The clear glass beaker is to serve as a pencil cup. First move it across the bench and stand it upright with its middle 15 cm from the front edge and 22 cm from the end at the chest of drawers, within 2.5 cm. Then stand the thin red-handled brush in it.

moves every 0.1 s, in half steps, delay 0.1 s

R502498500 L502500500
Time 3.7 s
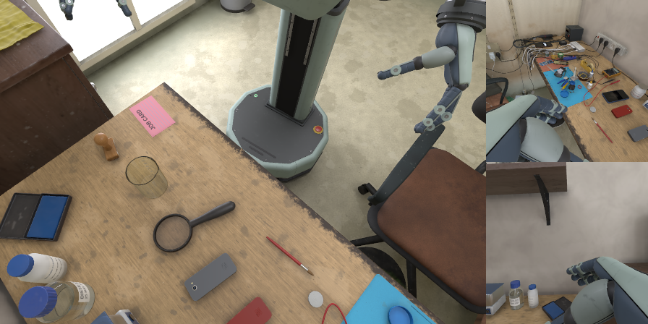C563 R432585370519551416412471462081t513490603i518589604m503590605r489590602e419564482 L560585317427562473443465574080t513510603i518411604m503411605r489410602e550515398

L496502499
L487504495498504500500e498500500
L467508490498508498500e500500502
L448514484497510495500e495500503
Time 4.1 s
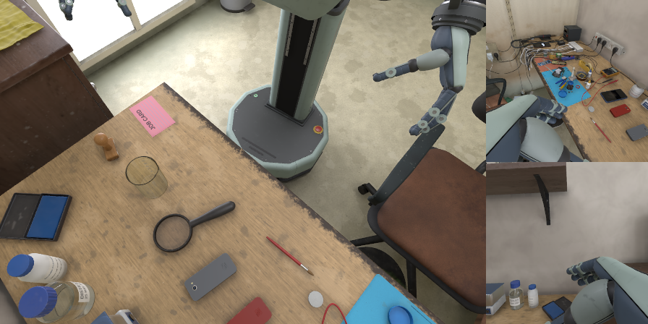C563 R432585370519551416412471462081t513490603i518589604m503590605r489590602e419564482 L558586316426562474444466576080t513510603i518411604m503411605r489410602e549515398

L427520478495512493500e494502499
L411524473496516491500e494502491
L402526469496518491500e485508481
L400526469496520491500e478512476
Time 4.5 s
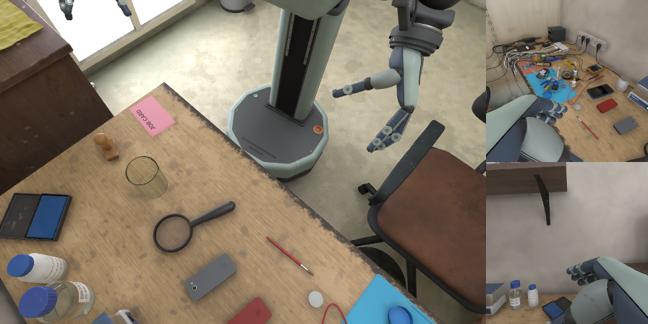C563 R432585370519551416412471462081t513490603i518589604m503590605r489590602e419564482 L540590310428566480451472582080t513510603i518411604m503411605r489410602e548515398

R504498501 L399528473494520489500e479514472
L400528479494520489500e487510469
L399528485494522491500e494508464
L398528491494522489500e497510461
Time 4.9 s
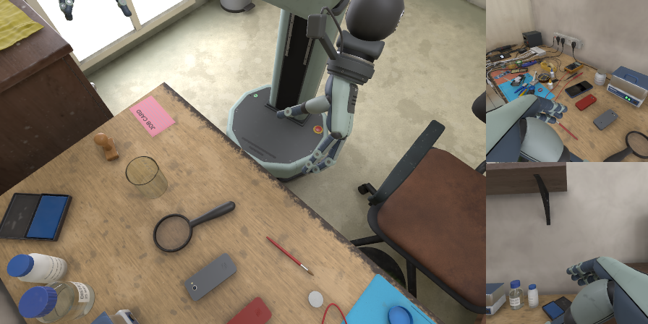C563 R432585370519551416412471462081t513490603i518589604m503590605r489590602e419564482 L518597305431572488462479590080t513510603i518411604m503411605r489410602e545517392

L399528497494524489500e495514460
L397526505492526488500e491516460
L398526511492526486500e487518459
L399528518492526486500e483522458
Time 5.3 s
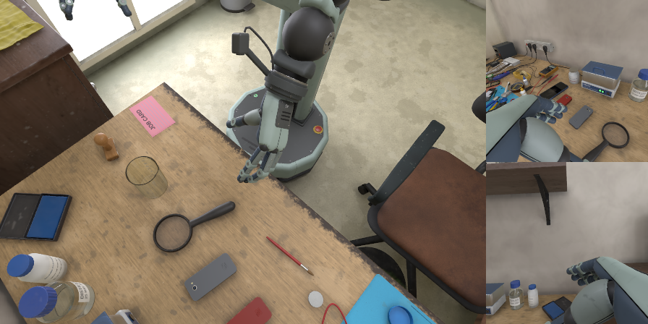C563 R432585370519551416412471462081t513490603i518589604m503590605r489590602e419564482 L497602305436577495476486596080t513510603i518411604m503411605r489410602e544520383

L398530522492526486500e480530457
L400528522492528486500e470536464
L402532522492528486500e459544468
L405538521492528486500e455550467
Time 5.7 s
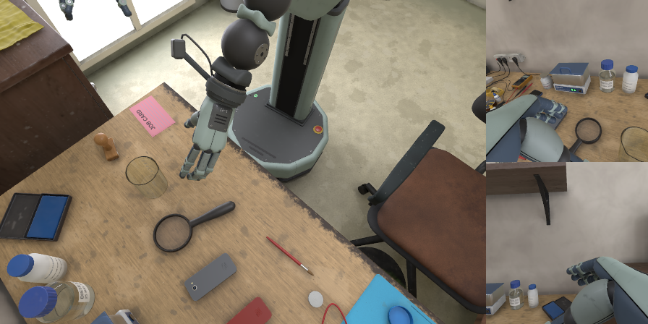C563 R432585370519551416412471462081t513490603i518589604m503590605r489590602e419564482 L472610309446584504498494600080t513510603i518411604m503411605r489410602e539526375

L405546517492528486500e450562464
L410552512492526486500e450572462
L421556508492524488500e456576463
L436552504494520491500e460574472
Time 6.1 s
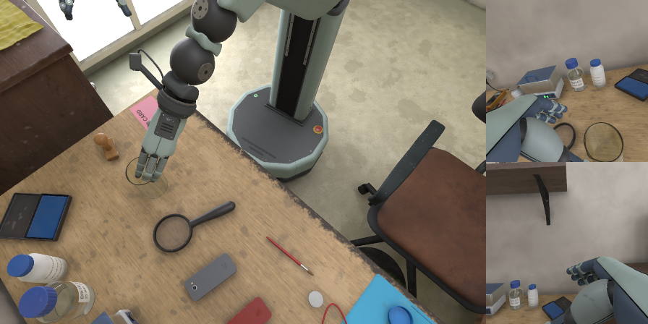C563 R432585370519551416412471462081t513490603i518589604m503590605r489590602e419564482 L451621313457590509518498598080t513510603i518411604m503411605r489410602e529539368

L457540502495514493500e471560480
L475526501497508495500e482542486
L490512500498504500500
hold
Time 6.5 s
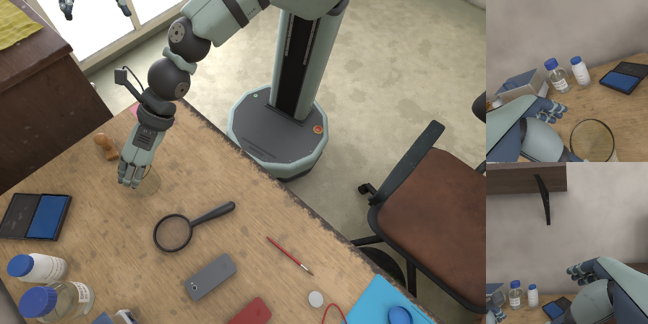C563 R432585370519551416412471462081t513490603i518589604m503590605r489590602e419564482 L442629313463592511527500596080t513510603i518411604m503411605r489410602e522551363

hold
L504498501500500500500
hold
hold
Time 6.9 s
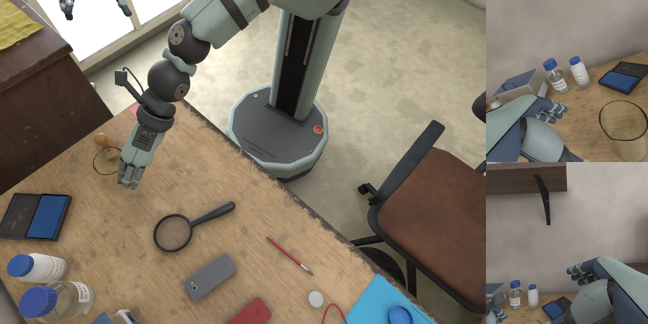C563 R432585370519551416412471462081t513490603i518589604m503590605r489590602e419564482 L442629313463592511527500596080t513510603i518411604m503411605r489410602e522552363

L495498503500506500500
L485498503500512500500
L470500507500520502500
L457502512500528502500
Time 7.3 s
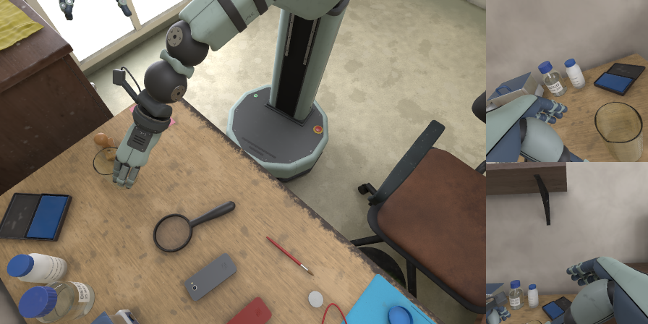C563 R432585370519551416412471462081t513490603i518589604m503590605r489590602e419564482 L440629313464592513533500594080t513510603i518411604m503411605r489410602e522553363

L449502513500534502500
L447504512500536500500
L449512513500534500500
L455524514500530502500
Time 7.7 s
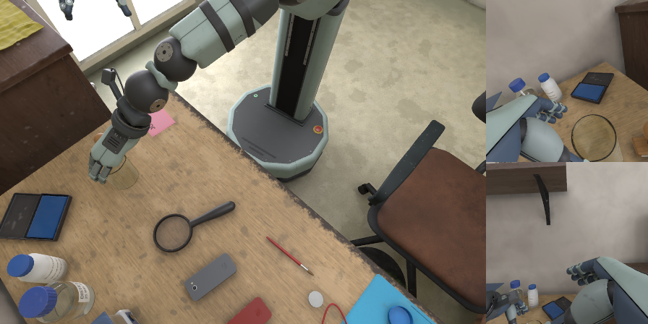C563 R432585370519551416412471462081t513490603i518589604m503590605r489590602e419564482 L428631316468592522556500583080t513510603i518411604m503411605r489410602e518563361

L476540508500518502500
L495550505
L504540501
L506526501
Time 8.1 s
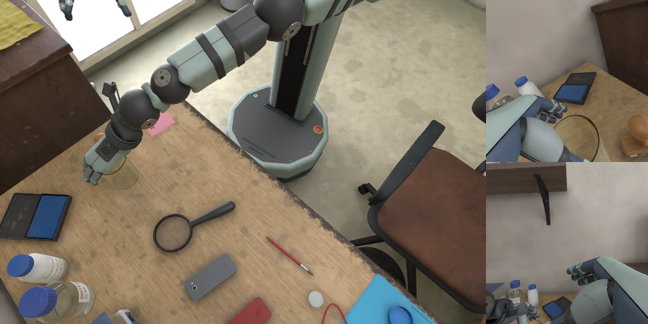C563 R432585370519551416412471462081t513490603i518589604m503590605r489590602e419564482 L423640318471592525565500576080t513510603i518411604m503411605r489410602e515580361

L506512503
L506502503
hold
Lt500499501i500502501m500502500r500502500
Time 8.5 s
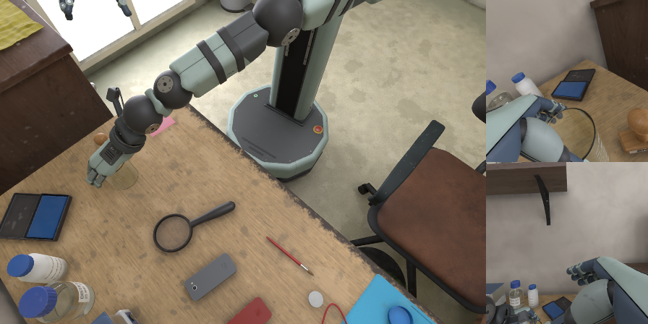C563 R432585370519551416412471462081t513490603i518589604m503590605r489590602e419564482 L423643318471592525565500576080t513510603i518411604m503411605r489410602e515583361

Lt500496501i500505501m500505500r500505500
Lt500496501m500505500r500505500
Lt500494501i500505500m500505500r500505500
Lt500493500i500505500m500505500r500505500
Li500505500m500505500r500505500
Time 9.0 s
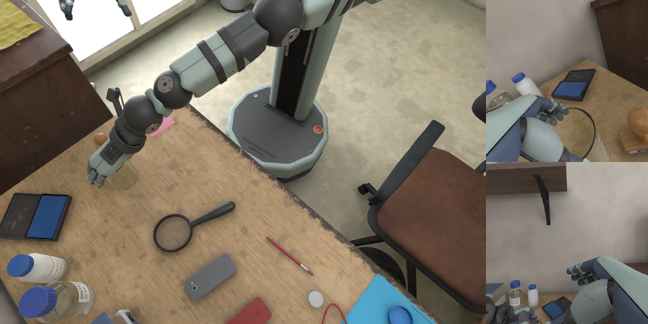C563 R432585370519551416412471462081t513490603i518589604m503590605r489590602e419564482 L423643318470592525565500576077t513506604i518417605m503416605r490416602e515583361

Lt500496500i500505500m500505500r500505500
Lt500494500i500505500m500505500r500505500
Lt500498500i500499500m500505500r500505500
Lt500497500i500501500m500501500r500506500
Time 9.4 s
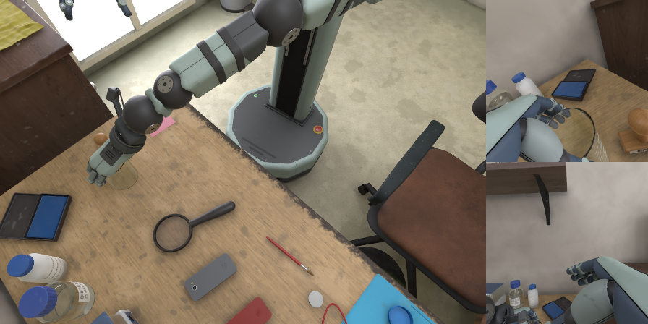C563 R432585370519551416412471462081t513490603i518589604m503590605r489590602e419564482 L423643318470592525565500576065t513500604i518423605m503422605r490422602e515583361

Lt500490501i500506501m500502500r500504500
Lt500481501i500510501m500504500
L504496501t501476499i500512500m500506499r500503500
L504488501t501478499m500507500
